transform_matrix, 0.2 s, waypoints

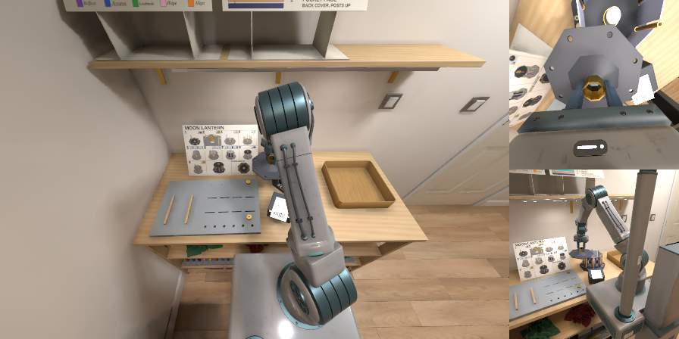R 590 60 213, -1 1 -100, -70 -71 0, 37. Base. Head -1 49. Camera 3 149 811, 66 -1 -75, -1 -100 0
matrix: 0.711 -0.703 -0.006 0.590 -0.703 -0.711 0.006 0.060 -0.008 0.000 -1.000 0.213; gripper: 0.037
base: 0.000 0.000 0.000
head: -0.010 0.850

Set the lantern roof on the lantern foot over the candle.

matrix: 0.705 -0.709 0.002 0.611 -0.709 -0.705 -0.003 -0.002 0.004 0.000 -1.000 0.224; gripper: 0.027
head: -0.010 0.849
